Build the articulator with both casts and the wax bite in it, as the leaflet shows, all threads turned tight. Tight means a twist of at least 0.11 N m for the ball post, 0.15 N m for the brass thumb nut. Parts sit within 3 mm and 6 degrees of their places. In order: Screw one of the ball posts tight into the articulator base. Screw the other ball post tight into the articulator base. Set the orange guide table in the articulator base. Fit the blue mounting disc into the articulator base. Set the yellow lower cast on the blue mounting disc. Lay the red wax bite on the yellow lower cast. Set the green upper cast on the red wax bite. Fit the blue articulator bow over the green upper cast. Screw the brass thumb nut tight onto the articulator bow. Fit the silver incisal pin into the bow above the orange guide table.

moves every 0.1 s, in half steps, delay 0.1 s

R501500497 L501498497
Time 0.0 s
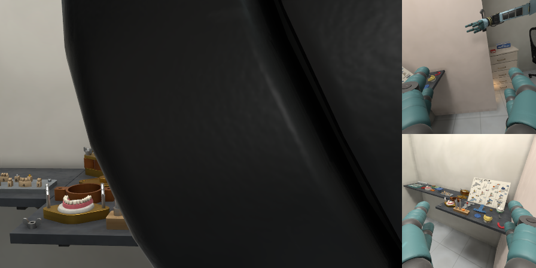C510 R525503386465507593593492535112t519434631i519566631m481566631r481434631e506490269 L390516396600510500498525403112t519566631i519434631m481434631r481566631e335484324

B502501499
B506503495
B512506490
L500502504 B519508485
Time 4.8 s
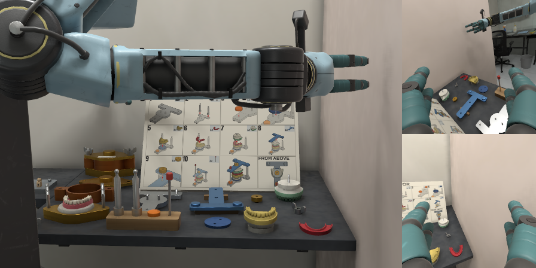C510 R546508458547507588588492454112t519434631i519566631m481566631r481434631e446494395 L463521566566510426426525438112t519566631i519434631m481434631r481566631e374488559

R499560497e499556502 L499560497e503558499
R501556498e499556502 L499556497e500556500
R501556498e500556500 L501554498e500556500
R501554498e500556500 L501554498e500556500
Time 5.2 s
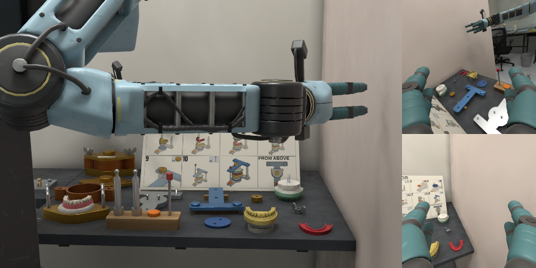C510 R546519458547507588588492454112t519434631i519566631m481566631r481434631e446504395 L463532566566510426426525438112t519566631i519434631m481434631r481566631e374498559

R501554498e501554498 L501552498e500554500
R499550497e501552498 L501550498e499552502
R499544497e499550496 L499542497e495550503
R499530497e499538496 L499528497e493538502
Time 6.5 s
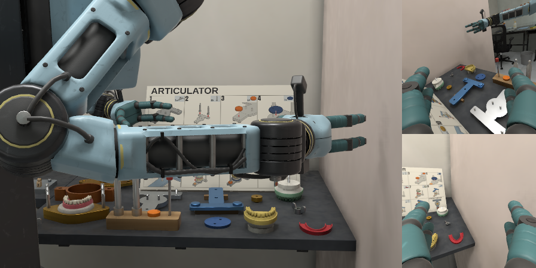C510 R546530458547507588588492454112t519434631i519566631m481566631r481434631e446518394 L463543566566510426426525438112t519566631i519434631m481434631r481566631e373511559

E551542
hold
hold
hold
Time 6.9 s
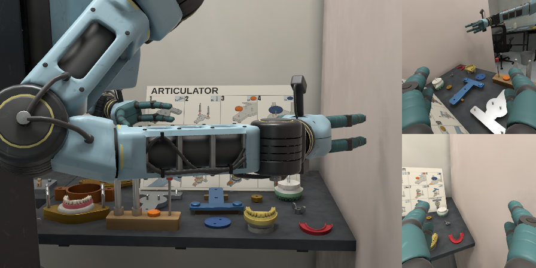C510 R546530458547507588588492454112t519434631i519566631m481566631r481434631e446518394 L463543566566510426426525438112t519566631i519434631m481434631r481566631e373511559

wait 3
R500498497 L501498498
R500488497e499488502 L501488498e500488500
R500472497e499472502 L500472497e500472500
R498456499e499456502 L500454497e500454500
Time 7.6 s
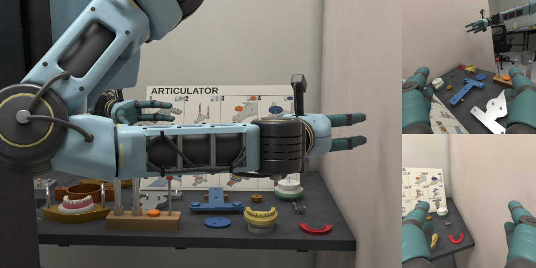C510 R546529458547507588588492454112t519434631i519566631m481566631r481434631e446517394 L464542566566510426426525438112t519566631i519434631m481434631r481566631e373511559

R498450499e500448500 L498448499e500448500
R500456497e500454500 L498454499e500454500
R500472497e500470500 L498472499e501470498
hold
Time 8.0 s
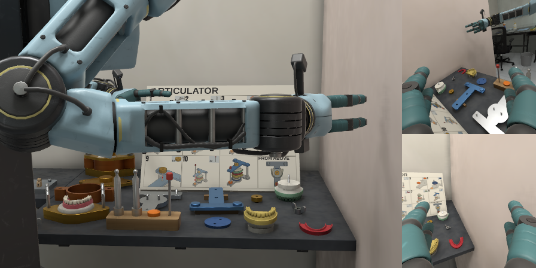C510 R546522458547507588588492454112t519434631i519566631m481566631r481434631e446510394 L463535566566510426426525438112t519566631i519434631m481434631r481566631e373504559

hold
hold
R492504509496498499500t500504500i500496500m500496500r500504500
R482512522488496498500t500505500i500495500m500495500r500505500
R466532542478490498500 L500498497
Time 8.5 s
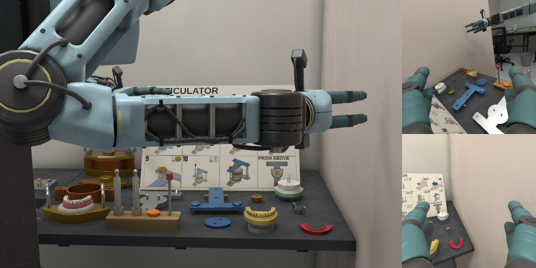C510 R545521459546508588589492454112t519436631i519564631m481564631r481436631e445508394 L463534566566510426426525438112t519566631i519434631m481434631r481566631e373502559

R452548559468486497500t500504500i500496500m500496500r500504500
R442564571463482498500t500504500i500496500m500496500r500504500
R438568579461480497500t500505500i500496500m500496500r500504500
R437572580460476495500t500504500i500496500m500496500r500504500
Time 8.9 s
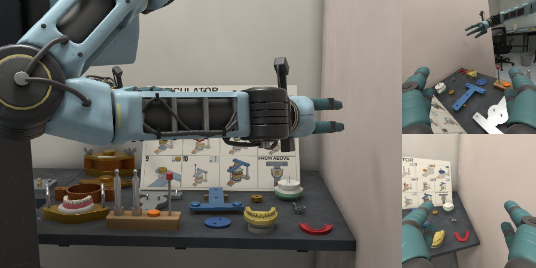C510 R539528468541520589591484461102t519441631i519559631m481559631r481441631e445506392 L463534566566510426426525438112t519566631i519434631m481434631r481566631e373502559

R437570580461474497500t500504500i500496500m500496500r500504500
R434568580461472497500t500504500i500496500m500496500r500504500e524530512
R433562582463470498500t500504500i500496500m500496500r500504500e519540531
R430550582463466498500t500504500i500496500m500496500r500504500e518546544
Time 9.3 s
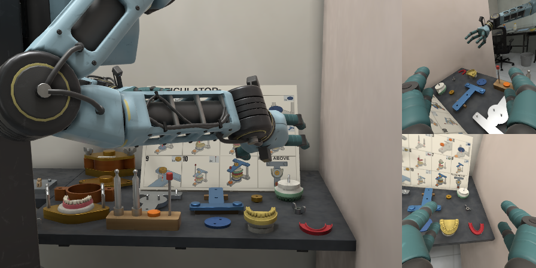C510 R528540481530539587594475478092t519446631i519555632m481555632r481445632e449508391 L463534566566510426426525438112t519566631i519434631m481434631r481566631e373502559

R429538584463464501500t500504500i500496500m500496500r500504500e525550552
R426526584463460501500t500504500i500496500m500496500r500504500e531552557
R426516584466458501500t500504500i500496500m500496500r500504500
R424508583469456503500t500504500i500496500m500496500r500504500
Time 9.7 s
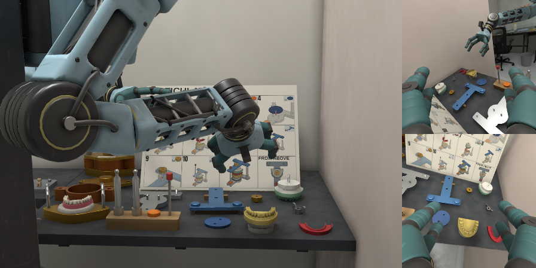C510 R516548496514556582596472502083t519451631i519550631m481550631r481450631e452515399 L463534566566510426426525438112t519566631i519434631m481434631r481566631e373502559

R424504583471454504500t500504500i500496500m500496500r500504500
R424502583473452504500t500504500i500496500m500496500r500504500
R424502583476452507500t500504500i500496500m500496500r500504500
R423502581480450509500t500504500i500496500m500496500r500504500e559538598
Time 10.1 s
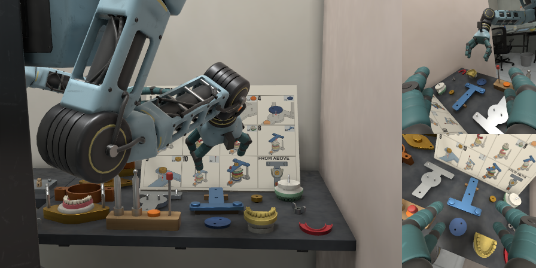C510 R503550510494569572592476530075t519456631i519546631m481546631r481454631e460524410 L463534566566510426426525438112t519566631i519434631m481434631r481566631e373502559

R421502583481450510500t500505500i500496500m500496500r500504500
R421502583485448511500t500505500i500496500m500496500r500504500
R421506580487448513500t500505500i500496500m500496500r500504500
R420516569492448516500t500505500i500496500m500496500r500504500
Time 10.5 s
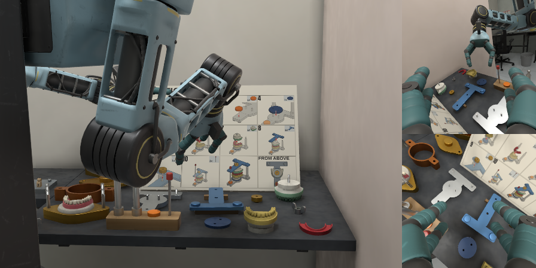C510 R490551523473576559581485557065t519461631i519542631m481542631r481458631e470530426 L463534566566510426426525438112t519566631i519434631m481434631r481566631e373502559

R420530553493448518500t500505500i500496500m500496500r500504500e557502570
R420550528498448519500t500505500i500496500m500496500r500504500e550502543
R423570502499450520500t500505500i500495500m500495500r500505500
R430582481501454521500t500505500i500495500m500495500r500505500
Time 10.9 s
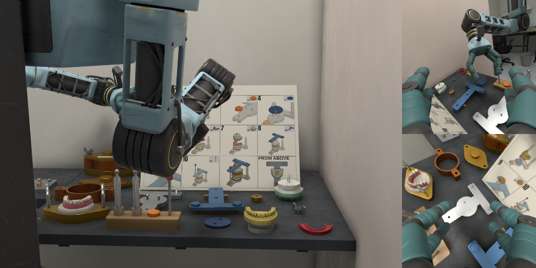C510 R476555533451575544562494578055t519467631i519538631m481538631r481462631e478530438 L463534566566510426426525438112t519566631i519434631m481434631r481566631e373502559

R436586471503460521500t500505500i500495500m500495500r500505500
R450578472504470517500t500505500i500495500m500495500r500505500
R468566479504482511500t500505500i500495500m500495500r500505500
R485542487t500506500i500495500m500495500r500505500
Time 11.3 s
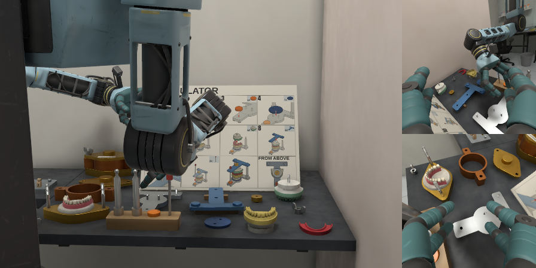C510 R465569530434569531542499591044t519472631i519533631m481533631r481467631e480531439 L463534566566510426426525438112t519566631i519434631m481434631r481566631e373502559

R495520493t500506500i500494500m500494500r500506500
Rt500506500i500494500m500494500r500506500
Rt500506500i500494500m500494500r500506500
Rt500506500i500494500m500494500r500506500
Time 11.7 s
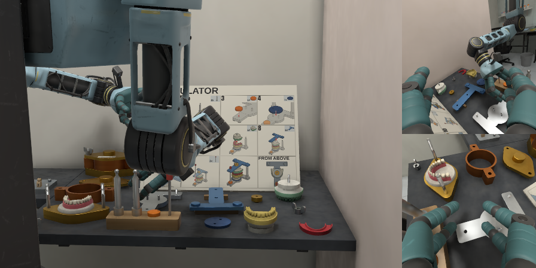C510 R463574529431567529538500592032t519479631i519527632m481527632r481473632e480531439 L463534566566510426426525438112t519566631i519434631m481434631r481566631e373502559

Rt500506500i500494500m500494500r500506500
Rt500506500i500494500m500494500r500506500
Rt500506500i500494500m500494500r500506500
R501498496t500506500i500494500m500494500r500506500
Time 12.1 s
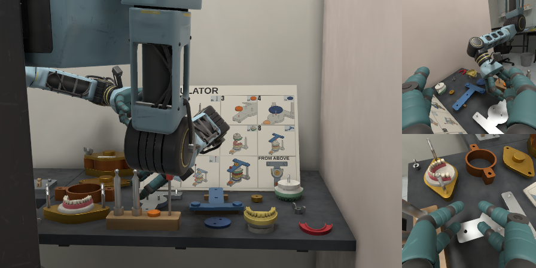C510 R463574529432567529539500592018t519486631i519520632m481520632r481480632e480531439 L463534566566510426426525438112t519566631i519434631m481434631r481566631e373502559

Rt500506500i500494500m500494500r500506500
Rt500506500i500494500m500494500r500506500
Ri500494500m500494500r500506500
Ri500494500m500494500r500506500
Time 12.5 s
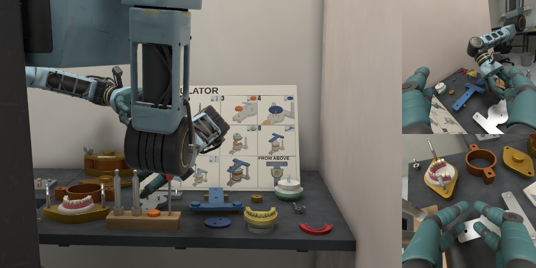C510 R463574529432567529539500592004t519494631i519514632m481514632r481486632e480531439 L463534566566510426426525438112t519566631i519434631m481434631r481566631e373502559

Ri500494500m500494500r500506500
Ri500494500m500494500r500506500
Rt500505498i500492497m500493497r500507497 L502494494508500496500t500488500i500512500m500512500r500488500
Rt500507496i500489494m500491495r500509495 L504490485520502488500
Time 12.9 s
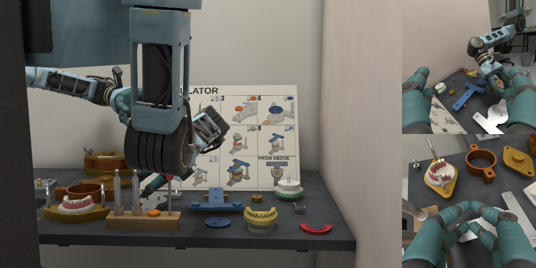C510 R463574529432567529539500592000t519495632i519508632m481507632r481493632e480531439 L463534566566510426426525438112t519566631i519434631m481434631r481566631e373502559

Rt500503498i500496497m500497498r500503498 L509484474540506476500t500489500i500511500m500511500r500489500
Rt500503498i500495497m500496498r500504498 L513484462565512462500t500489499i500510499m500510499r500490499
L517482451583520452500t500489500i500511500m500511500r500489500
L519482446594526445500t500489500i500511500m500511500r500489500
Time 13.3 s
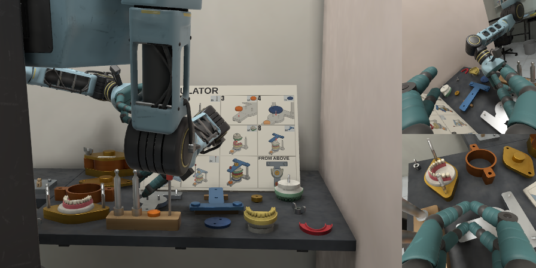C510 R463574529432567529539500592000t519496631i519508631m481506631r481494631e480531439 L465532563566517426428544446089t519552631i519447631m481447631r481553631e370500559

L521482442598534443500t500488500i500512500m500512500r500488500
L523484441598538443500t500488500i500512500m500512500r500488500
L523484441597544445500t500488500i500511500m500511500r500489500
Rt500502499i500495498 L523482441596550447500t500488500i500512500m500512500r500488500
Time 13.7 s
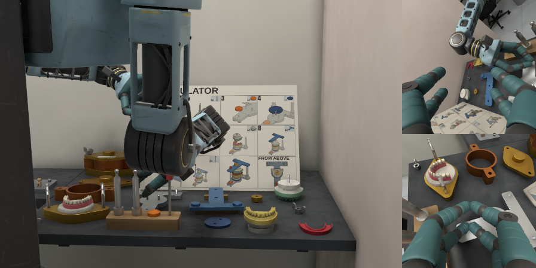C510 R463574529432567529539500592000t519496631i519508631m481506631r481494631e481531439 L468530554562536430444582493062t519538631i519460631m481460631r481540631e367497559

Rm500496498r500504498 L521482442594556448500t500489500i500512500m500512500r500488500
L521482442592560451500t500495500i500511500m500511500r500489500
L520484441589566454500t500496500i500505500m500505500r500495500
L517484441587570457500i500502499m500502499r500498499
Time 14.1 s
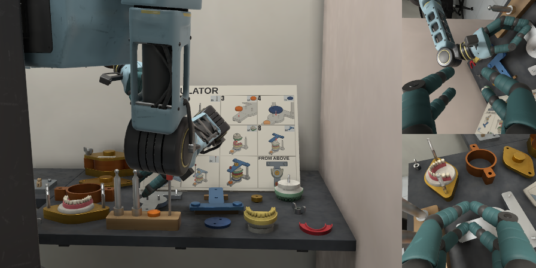C510 R463574529432567529539500592000t519495631i519508631m481506631r481494631e481531439 L471528545555555438477582552036t519525631i519473631m481473631r481527631e367496561

L513486443584576460500t500491498i500510497m500510497r500490497
L506488445583582462500t500499500i500502500m500502500r500498500
L499490448580586465500t500494498i500510498m500510498r500490498
Ri500496498 L494492451578590468500t500504501i500498501m500498501r500502501
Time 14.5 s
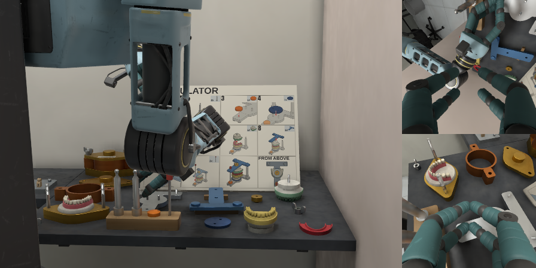C510 R463574529432567529539500592000t519495631i519508631m481506631r481494631e480531439 L474526537546572448524547585024t519520630i519479630m481479630r481521630e373496563

L490494453574594473500
Rm500497499r500503499 L487494453570600477500t500504501
L484494453566604482500
Rt500502499m500497498r500503498 L484494453563606487500
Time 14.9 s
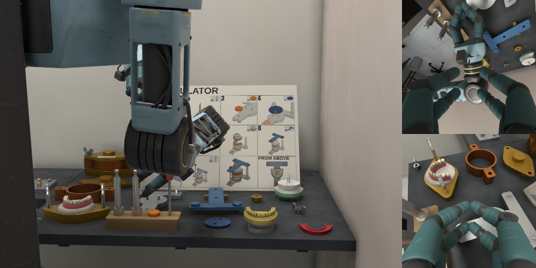C510 R463574529432567529539500592000t519495631i519508631m481506631r481494631e480531439 L472526529535585461571503570028t519523631i519478631m481478631r481522631e380496565

L484496453560608490500
L484496453556610494500i500499500m500499500r500501500
L484496453552614499500
Rm500497499r500503499 L484496453547614505500
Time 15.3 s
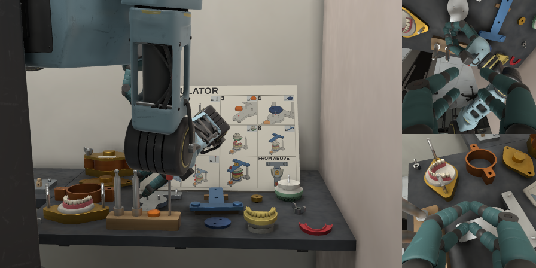C510 R463574529432567529539500592000t519495631i519508631m481507630r481493630e480531439 L469525522521595476597481513029t519523631i519478631m481478631r481522631e392496568

L478506451542614509500e594462512
L468524451535610514500e582450513
L453552453528592513500e552466506
L436584458518566512500e514500496
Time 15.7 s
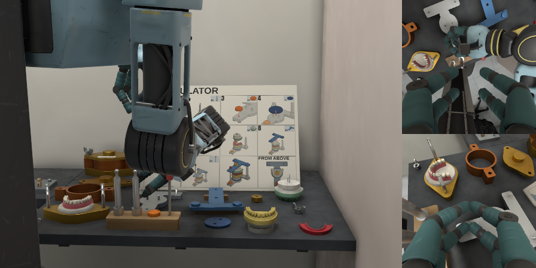C510 R463574529432567529539500592000t519495631i519508631m481507630r481493630e480531439 L465527515507599492584490447030t519523631i519477631m481477631r481523631e408491570

Rt500501499 L425608462511540509500
L420618465
L430610471502508501500
Rt500502499 L450592479
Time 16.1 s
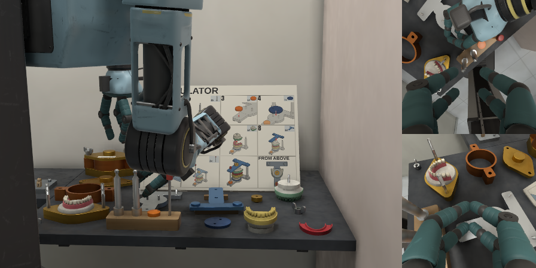C510 R463574528432567529539500592000t519495631i519508631m481507630r481493630e480531439 L454542509500600500565500424030t519523631i519477631m481477631r481523631e407493568

Rm500496499r500504499 L470564486
L486536491
L495514496
hold
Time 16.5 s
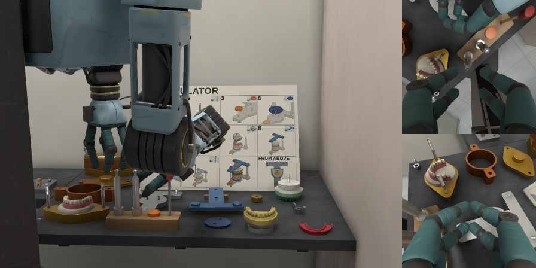C510 R463574529432567529539500592000t519495630i519508631m481507631r481493631e481531439 L448555507500600500564500423030t519523631i519477631m481477631r481523631e402498567

hold
hold
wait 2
L501498496
hold
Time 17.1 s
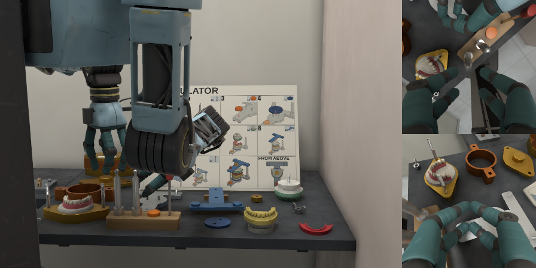C510 R463574529432567529539500592000t519495630i519508631m481507631r481493631e480531439 L448556507500600500564500423030t519523631i519477631m481477631r481523631e401498567

hold
hold
R500512500499498502500 L498512499
R500524500 L497524500
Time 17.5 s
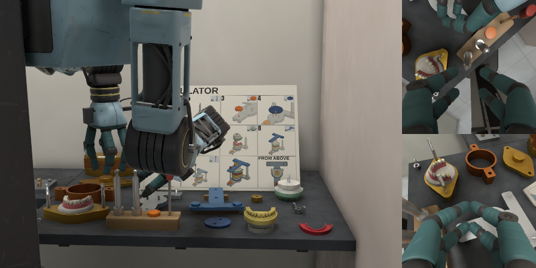C510 R463574529432567529539500592000t519495630i519508631m481507631r481493631e480531439 L448555506500600500564500423030t519523631i519477631m481477631r481523631e402498567

R502534501 L497538500
R500534500 L499542502
R498528499 L500540500
R500518497m500497498r500503498 L498534499
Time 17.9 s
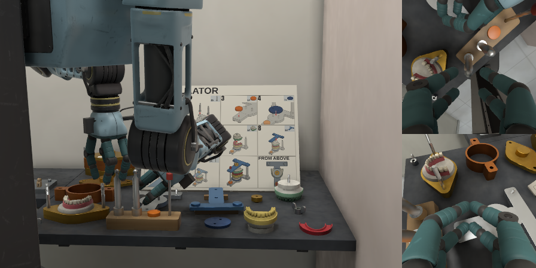C510 R463579529431567528538501593000t519495630i519508631m481507631r481493631e481530441 L448561507500600500564500423030t519523631i519477631m481477631r481523631e401499566

R500508497
L500510497
hold
hold
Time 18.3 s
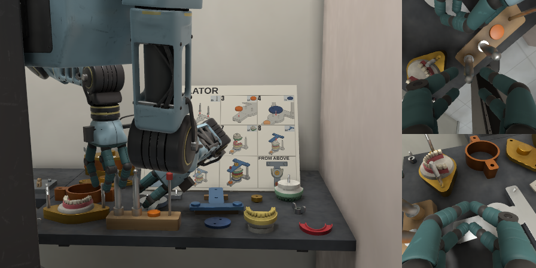C510 R463581529431566528538500593000t519495630i519508631m481507630r481493630e482530441 L447565507500600500564500423030t519523631i519477631m481477631r481523631e400500565

hold
hold
R500506497
R500508497
R501510496
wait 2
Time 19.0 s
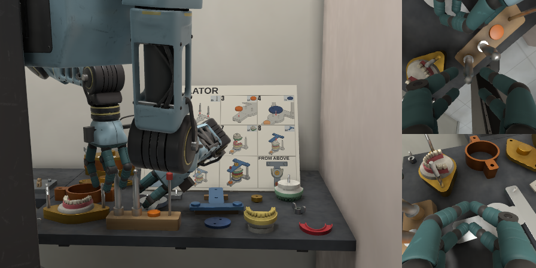C510 R463581529431566528538500593000t519495630i519508631m481506630r481493630e482530441 L448565507500600500564500423030t519523631i519477631m481477631r481523631e400500565

Lt500495500i500505500m500505500r500495500
R501512496
Lt500495500
Lt500495500i500505500m500505500r500495500
Lt500495500i500504500m500504500r500496500
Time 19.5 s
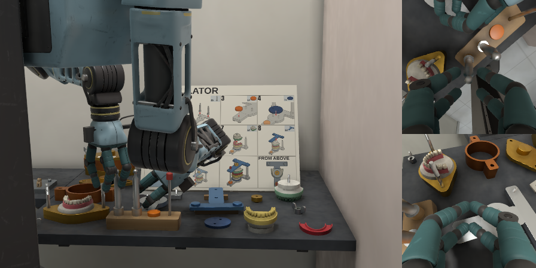C510 R463581529431566528538500593000t519495630i519508631m481506630r481493630e482530441 L447565507500600500564500423021t519519631i519481631m481481631r481519631e400500565

Lt500495500i500504500m500504500r500496500
Lt500495500i500504500m500504500r500496500
Lt500495500i500504500m500504500r500496500
Lt500499500i500499500m500504500r500496500
Lt500501500m500504500r500496500
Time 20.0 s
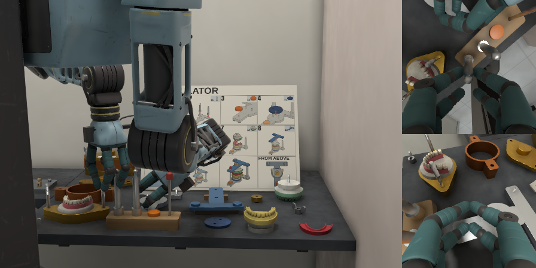C510 R463581529431566528538500593000t519495630i519508631m481506630r481493630e482530441 L447565507500600500564500423011t519512632i519485631m481487631r481513631e400500565

Lm500504500r500496500
Lm500504500r500496500
Lm500504500r500496500
Lm500504500r500496500
Lt500497499i500504499m500503499r500497499
Lt500491497i500513496m500511495r500489495
Lt500494500i500505500m500503500r500497500
Lt500496498i500506498m500506497r500494497
